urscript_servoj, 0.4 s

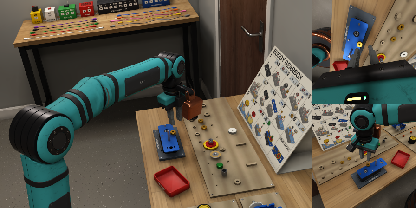R joints 13 4 98 0 77 104, 684 -146 110, 1 0 -100, 89 -46 1, 27. Camera -428 -597 928, 77 36 -53, 37 -93 -10
servoj([0.2300, 0.0759, 1.7103, -0.0026, 1.3439, 1.8171])
rq_move(193)

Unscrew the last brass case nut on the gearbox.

servoj([0.2215, 0.0664, 1.7908, 0.0028, 1.2799, 2.7200])
